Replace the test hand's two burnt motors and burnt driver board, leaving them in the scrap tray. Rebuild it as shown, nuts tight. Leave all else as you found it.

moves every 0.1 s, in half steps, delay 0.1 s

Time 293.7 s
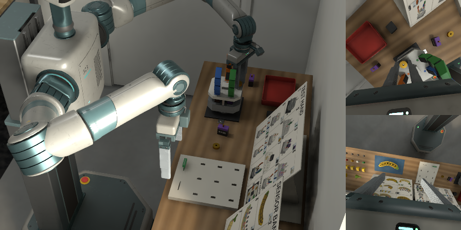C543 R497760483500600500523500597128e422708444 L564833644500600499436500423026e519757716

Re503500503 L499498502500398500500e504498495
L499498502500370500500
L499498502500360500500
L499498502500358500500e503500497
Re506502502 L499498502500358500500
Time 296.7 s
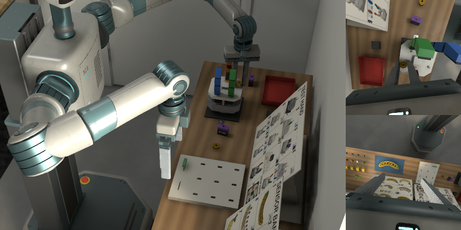C543 R497761483500600500523500597128e422708444 L564832644500600500400500493026e519755715

hold
L500498500501512498510
L500498500501528498506
L497498500500566500500
L497498500500602500500
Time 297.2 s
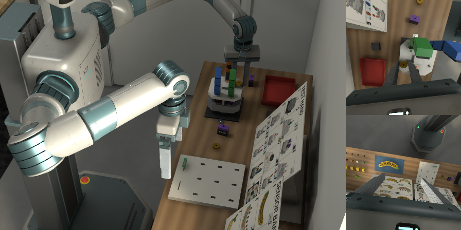C543 R497761483500600500523500597128e422708445 L564832643500600500400500509032e519755715

L497498500500628500500
L497498500500640500500e501502498
L499498502500642500500
L499498502500644500500
L499498502500642500500e501502498
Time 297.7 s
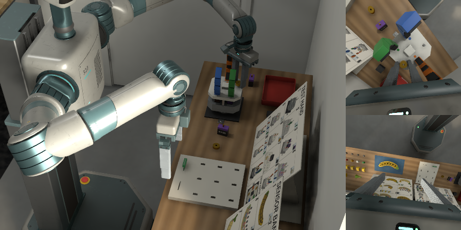C543 R497761483500600500523500597128e422708444 L564832644500600500451500587032e519756715

L497500500500644500500
L497498500500644500500e503500497
L497500500500644500500
L499498502501642498500e502498494
L499500502501642498500
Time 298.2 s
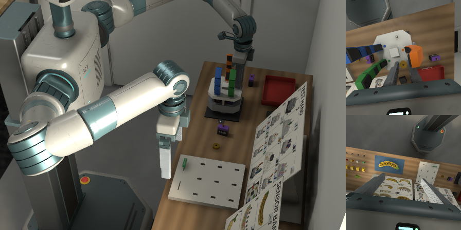C543 R497761483500600500523500597128e422708444 L564833644500600500551500586032e519757716

L498498499501642498500
L498496499500644500500e503500497
L497496500500644500500
L499498502500644500500
L499500502500642500500e503502497
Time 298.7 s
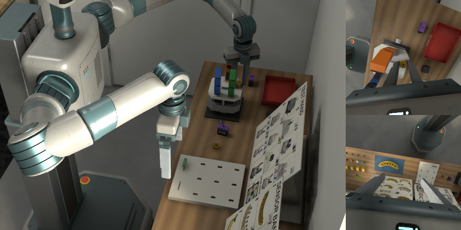C543 R497760483500600500523500597128e422708444 L564832643500600500600500500032e519757716

L499500502501642498500
L500498500501644498500
L497498500501644498500e501500496
L497498500500644500500
L497498500500642500500
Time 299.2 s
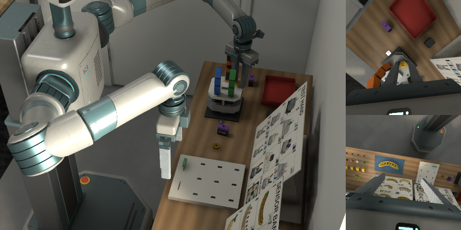C543 R497761483500600500523500597128e422709445 L564833643500600500550500414032e519757715

L499496502500642500500e501496498
L499498502500642500500
L499498502500642500500
L497500500500634500500
L498498499500594500500
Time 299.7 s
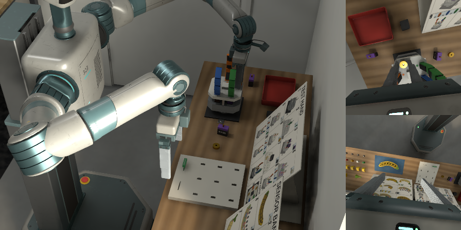C543 R497761483500600500523500597128e422708444 L564832643500600500452500412032e519757715

L499498502500550500500
L499498502500518500500
hold
hold
hold
L497498500500492500468
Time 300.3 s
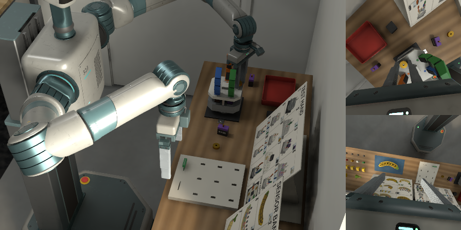C543 R497761483500600500523500597128e422708444 L564832644500600500434500425032e519758715

L497498500500476500500
L499498502500438500500e501496498
L499498502500400500500
L499498502500372500500
Re503500503 L497498500500362500500e503496497
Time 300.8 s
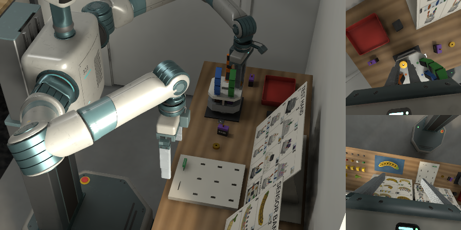C543 R497760483500600500523500597128e422708444 L564832643500600500467500405026e519757715

L497498500500358500500
L497498500500358500500
L497498500500356500500
L497498500500356500500e501500498
L497498500500356500500
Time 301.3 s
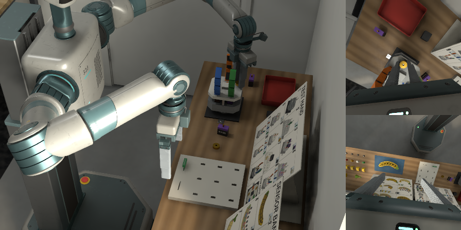C543 R497761483500600500523500597128e422708445 L564832644500600500564500423026e519757715

Re503498503 L497498500500358500500e504494495
L498498499500358500500
L498498499500356500500
L500498500500356500500e501500498
L500498500500356500500
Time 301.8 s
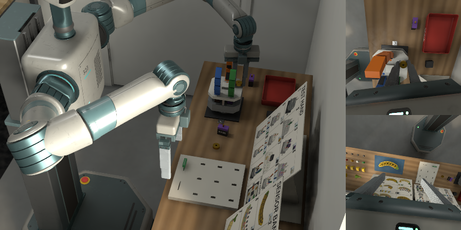C543 R497761483500600500523500597128e422707445 L564832644500600500599500517026e519757715

L500498500500356500500
L500498500500356500500e501498498
Re507508498 L500498500498358499500
L500498500500358500500
L500498500500356500500e501498498
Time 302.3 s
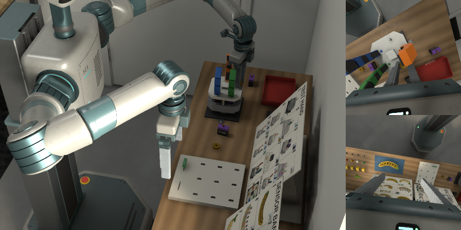C543 R497761483500600500523500597128e422708444 L564832644500600500536500593026e519757715

L500498500500356500500
L500496500500356497500
L500496500501358498500e501498498
L499494502500368500500
L499494502500386500500
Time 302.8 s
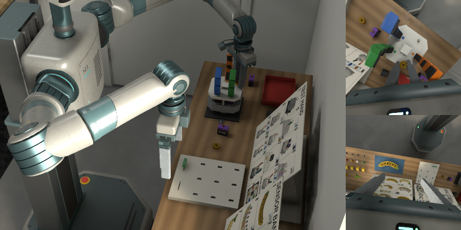C543 R497761483500600500523500597128e422708444 L564832643500600500438500578026e519756715

L497494500498422499500e500494497
Re505504504
hold
hold
hold
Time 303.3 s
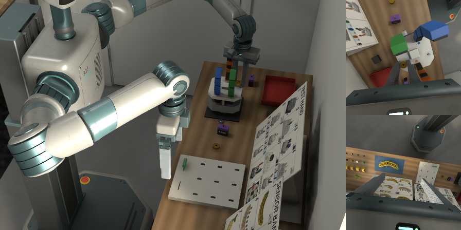C543 R497760483500600500523500597128e422708445 L564831643500600500411500545026e519754715

hold
L500482500
L503466497
L512460479500498500500
L525464458500496500500
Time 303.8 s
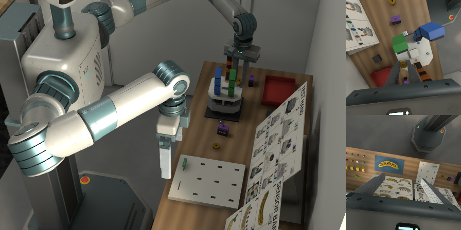C543 R497761483500600500523500597128e422708444 L565828643500600500410500544026e519753715

L539476429500494500500
L546486405501494498500
L542498386501492498500
L530506378501492498500
L511516376498492499500
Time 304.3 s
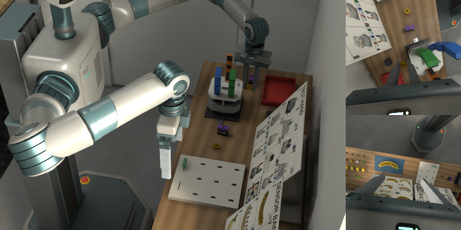C543 R497761483500600500523500597128e422708444 L573826623499600501408499540026e529752696

L491526377498492499500
L470538383498492499500e529518410
L455550392498492499500e524520416
L445562404498492499500e518528429
L439576417498492499500
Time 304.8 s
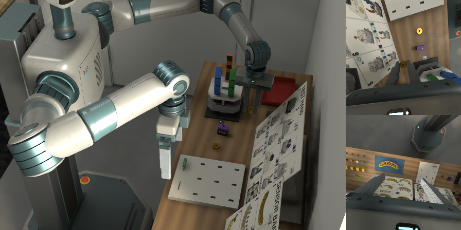C543 R497761483500600500523500597128e422709445 L568834599500600500406500534026e536756677

L443590434
L450602450500496500500
L465602467
L476594482
L488570492498498499500
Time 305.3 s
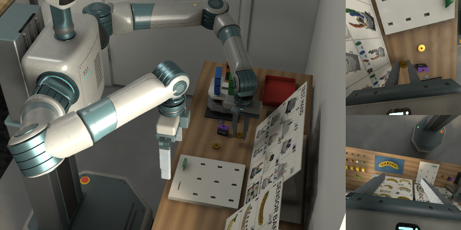C543 R497761483500600500523500597128e422709445 L559855588500600501405500532026e538768668

L493546499
L497524500
hold
hold
hold
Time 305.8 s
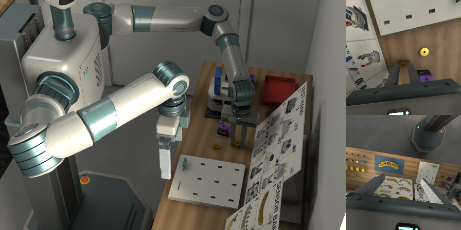C543 R497761483500600500523500597128e422709445 L559861588501600500405500531026e537772668

hold
L499500502499500502516
hold
hold
hold
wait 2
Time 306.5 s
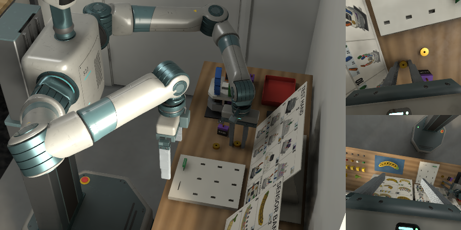C543 R497761483500600500523500597128e422709445 L559861588500600500405500531042e537772668

L499492502e501492496
L499472502e501482498
L499446504e502468504
L500416518e500454521
L503394534e497438537
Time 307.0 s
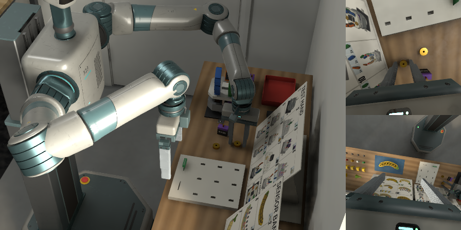C543 R497761483500600500523500597128e422708444 L559856588500600500405500531042e537767669

L515388557500498500500
L527394573
L544412587
L557426593500498500500
L567442601500496500500
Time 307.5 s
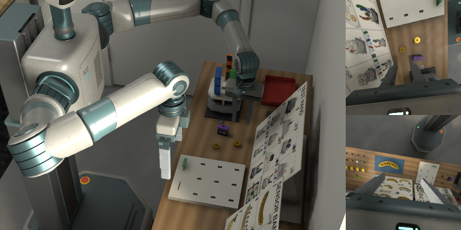C543 R497761483500600500523500597128e422708445 L564835601500600500405500530042e535756682

L570454603500496500500e482478555
L563466608502496501500
L549474607
L520482601501496498500
L489488593
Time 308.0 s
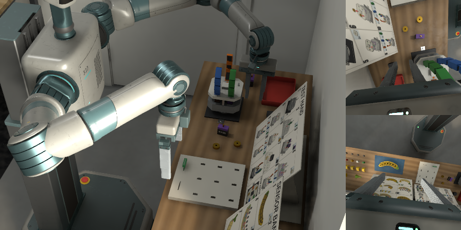C543 R497761483500600500523500597128e422708444 L577827623500600500404500528042e530753696

L451494582
L418498572500498500500e455500585
L396504558500496500500e453502581
L387510546e454504573
L400518531e463508556
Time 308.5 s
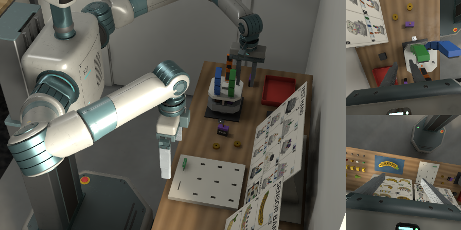C543 R497761483500600500523500597128e422708444 L564826638501600500403501525042e520753714

L422524521500498503500e476510535
L453532510
L476536503
L490526502
L494514500
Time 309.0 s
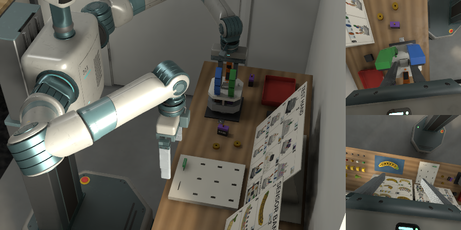C543 R497761483500600500523500597128e422708444 L552832641500600500403500524042e516756719

L497504500
hold
hold
hold
L497498500500500500460
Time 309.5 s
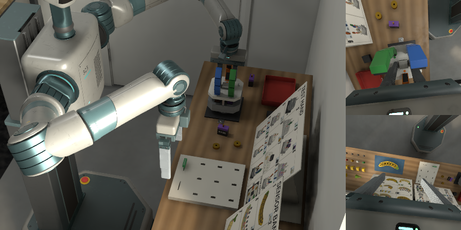C543 R497761483500600500523500597128e422708444 L551834641500600500403500524042e516756719

L497498500500500500460
L499498502500500500471
hold
L499488502
L499470502
L499448502
L497432500
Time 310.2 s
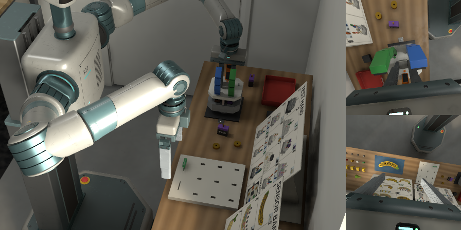C543 R497761483500600500523500597128e422708444 L552831642500600500403500524029e516755719

L497428513
L497436529
L496454557
L494474587e449494557
L494496610e435506571
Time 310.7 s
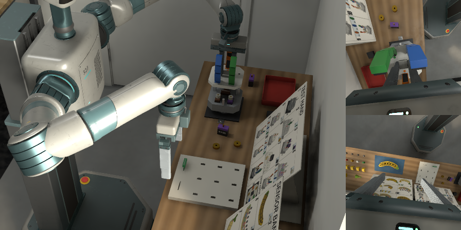C543 R497761483500600500523500597128e422708444 L551820647500600500403500524029e511751725

L493516620e429514571
L491536619
L494554613
L494570603
L495584590
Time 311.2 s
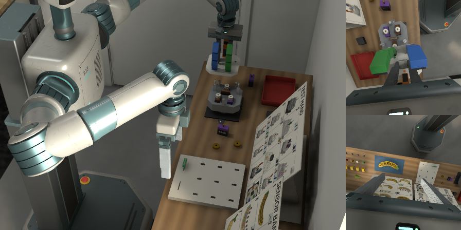C543 R497760483500600500523500597128e422709445 L550826671500600500403500525029e496756739

L494596576
L495608561e473526519
L497608544
L496600526
L497580513
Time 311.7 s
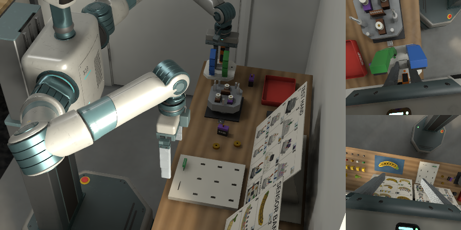C543 R497760483500600500523500597128e423708445 L549848685499600500403499524029e490762743

L496554505
L497528500
L497512500
hold
L498498499
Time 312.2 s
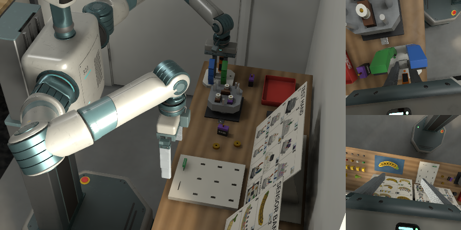C543 R497760483500600500523500597128e423708445 L549858687500600500403500524029e490764743

hold
hold
L498500499500500500510
L498500499500500500509
hold
L497500500
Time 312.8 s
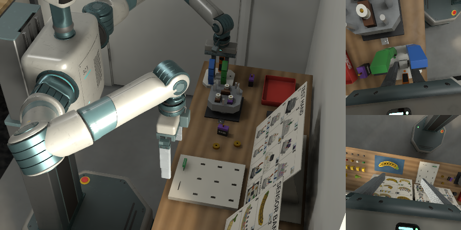C543 R497761483500600500523500597128e423708444 L549858686500600500403500524038e491764742

L497488500
L497464500
L498430499
L498400499
L498382496
L496372492
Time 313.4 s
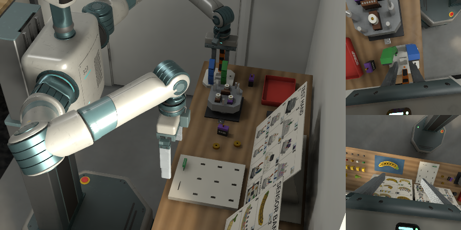C543 R497760483500600500523500597128e423708444 L549844686500600500403500524038e488761744

L496370483e503462497
L494372476
L494384464
L492402451
L489430433
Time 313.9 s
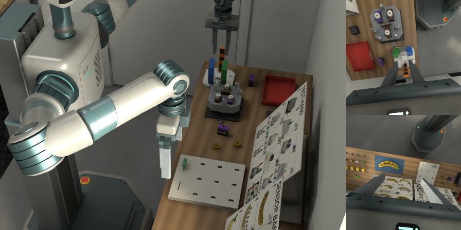C543 R497760483500600500523500597128e423708445 L549819680500600500403500524038e490754743

L486458415500500500500
L484488398
L485512385e569488443
L483534381e574492434
L485546382
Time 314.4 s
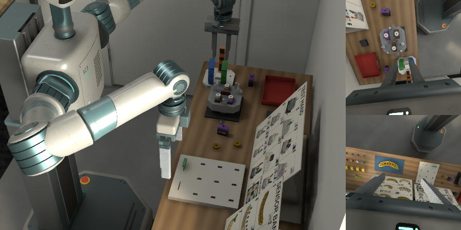C543 R497760483500600500523500597128e423708445 L546816660500600500403500524038e503751733

L483558386
L485570393
L487578410
L487586432
L491580455
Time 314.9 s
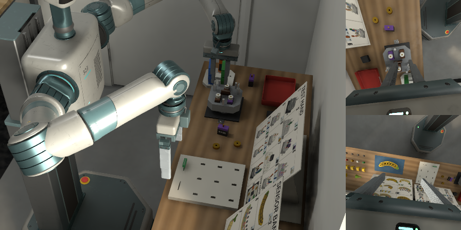C543 R497761483500600500523500597128e423708444 L544831639500600501403500524038e516755718

L495570478e518530476
L498548493
hold
L497508500
hold
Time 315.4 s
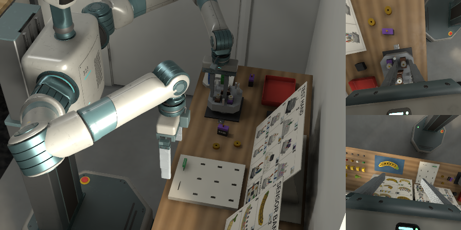C543 R497761483500600500523500597128e422708445 L544841636500600500403500524038e518759716

hold
hold
L499498502500500500462
hold
hold
hold
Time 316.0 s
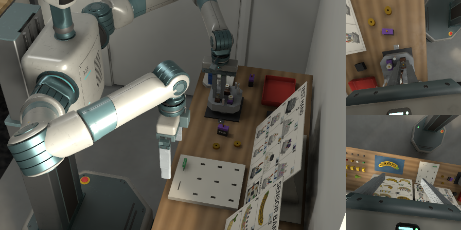C543 R497761483500600500523500597128e422708445 L543841636500600500403500524018e518759716

L499496502
L500480500
L503464500
L518452497
L539452497
L570462491
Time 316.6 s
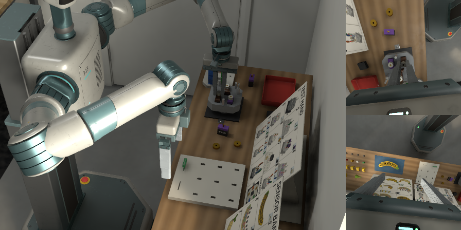C543 R497761483500600500523500597128e422708445 L545836635500600500403500524018e519757715

L597474488
L609496485e533498449
L611518487e534506445
L603546487
L587570490
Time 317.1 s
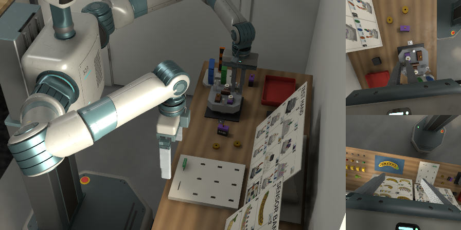C543 R497761483500600500523500597128e422708444 L566834633499600500403499524018e525757705

L569594493
L551606496
L531606497e513550469
L516594500e509548474
L506568500e506536481
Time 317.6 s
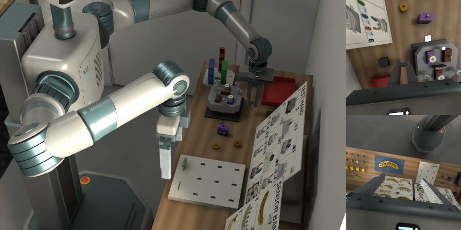C543 R497761483500600500523500597128e422709445 L578853631499600500403499524018e529767698

L502544501e503526487
L499524502
hold
hold
hold
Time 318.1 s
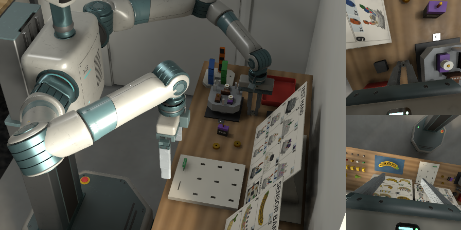C543 R497761483500600500523500597128e422708444 L579861631500600500403500524018e529770697

L497498500500500500510
hold
hold
hold
L499494502
L499472502
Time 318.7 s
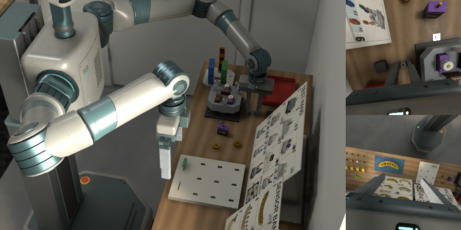C543 R497761483500600500523500597128e422708444 L579861631500600500403500524028e529770697

L497444500
L489410501
Re503500503 L476388503e493444520
Re506500505 L464376509e487436531
L449376517
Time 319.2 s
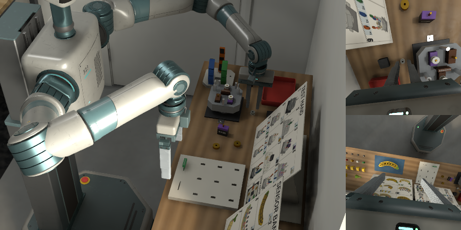C543 R497761483500600500523500597128e422708444 L577846632500600500403500524028e527761701

L436386532
L429400547
L427428561
L429456568
L436492566
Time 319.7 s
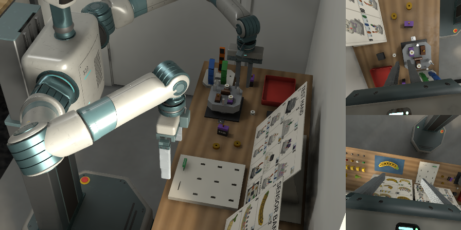C543 R497761483500600500523500597128e422708445 L564825639501600500403501524028e519753715

L445524558
L457558545e472520536
L470580529
L481580516
L489566507
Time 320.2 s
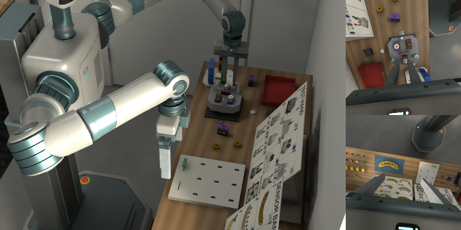C543 R497761483500600500523500597128e422708445 L554834649500600500403500524028e512757723

L493540502
L496518502
hold
hold
hold
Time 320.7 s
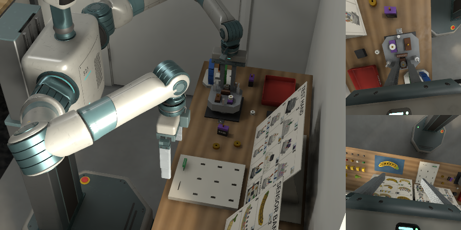C543 R497761483500600500523500597128e422708445 L553841650500600500403500524028e512759723

L500498500500500500472
hold
hold
hold
L497494500
L497476500
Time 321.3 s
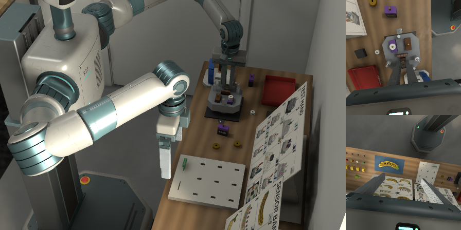C543 R497761483500600500523500597128e422708445 L554841650500600500403500524018e513759723

L497458497
L487448484500506500500
L474452462500514500500
L460464430500526500500
L446480402500534500500e546484439
